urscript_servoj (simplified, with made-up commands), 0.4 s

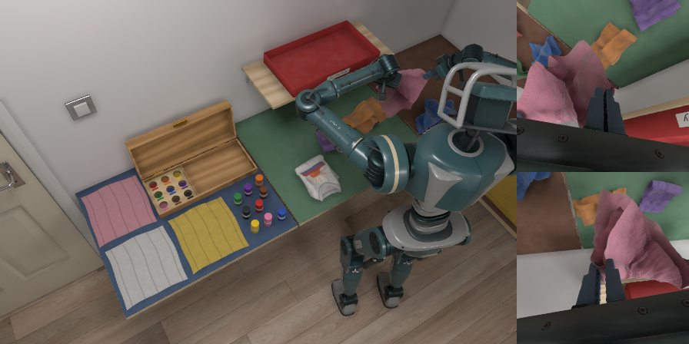R joints 88 51 -73 118 78 -78 35, 485 -138 390, 46 28 -84, -53 85 0, 9. L joints 90 35 -76 114 76 -84 44, 466 53 379, 38 -26 -89, 56 83 0, 2. Torso joints 464. Base. Camera -598 735 1570, 53 -10 -84, -17 -99 2
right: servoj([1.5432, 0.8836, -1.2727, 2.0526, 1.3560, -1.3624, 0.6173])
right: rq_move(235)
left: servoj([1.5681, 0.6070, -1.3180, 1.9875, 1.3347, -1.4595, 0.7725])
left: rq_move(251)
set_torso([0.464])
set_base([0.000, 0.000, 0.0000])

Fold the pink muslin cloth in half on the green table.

right: servoj([1.5053, 0.9260, -1.2800, 2.1063, 1.3160, -1.3208, 0.6332])
right: rq_move(245)
left: servoj([1.6529, 0.5444, -1.3158, 1.8301, 1.5299, -1.5474, 0.4990])
left: rq_move(255)
set_base([0.000, 0.000, 0.0001])
